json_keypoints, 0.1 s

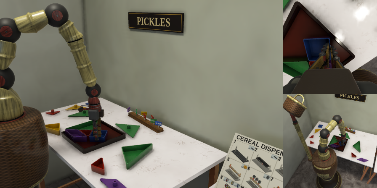R 391 -248 50, 2 1 -100, -88 -48 -2, 3. Base. Camera -626 -1242 757, 79 53 -31, 56 -83 -1
{"arm": {"points": [389.3, -248.8, 170.2, 401.4, -242.4, 50.4, 381.0, -253.6, 50.0]}, "base": [0.0, 0.0, 0.000]}

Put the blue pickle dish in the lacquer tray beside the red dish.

{"arm": {"points": [388.9, -248.7, 169.4, 405.9, -240.1, 49.7, 376.7, -256.0, 49.1]}, "base": [0.1, 0.0, 0.000]}
